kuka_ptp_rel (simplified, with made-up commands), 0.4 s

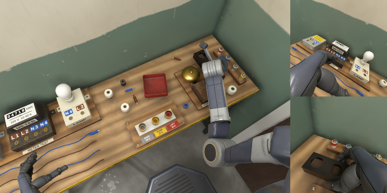R joints -37 26 63 84 -50 -60 79, 533 -371 30, 42 0 -91, -1 -100 0, 54, tips 15 11 125, 24 80 126, 7 80 126, -10 40 66, -21 39 59. L joints -57 -8 117 110 61 -78 12, 400 402 171, 56 -60 -57, -73 -69 0, 96, tips 15 12 123, 21 -106 124, 4 -106 125, -13 -107 122, -28 -104 102. Torso joints 679. Base. Camera 169 142 854, 39 -17 -90, -45 -89 -2

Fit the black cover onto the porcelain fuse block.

R: PTP_REL {A1 -0.18, A2 0.14, A3 -0.06, A4 -0.18, A5 -0.94, A6 -0.16, A7 1.09}
R: GRIP(36.6)
R: SET_thumb({thumb_x 1.8, thumb_y 20.9, thumb_z -5.1})
R: SET_index({index_x -1.0, index_y -13.6, index_z -2.3})
R: SET_middle({middle_x -0.7, middle_y -11.1, middle_z -3.4})
R: SET_ring({ring_x 0.0, ring_y 0.0, ring_z -4.0})
R: SET_little({little_x 1.0, little_y 0.6, little_z -3.4})
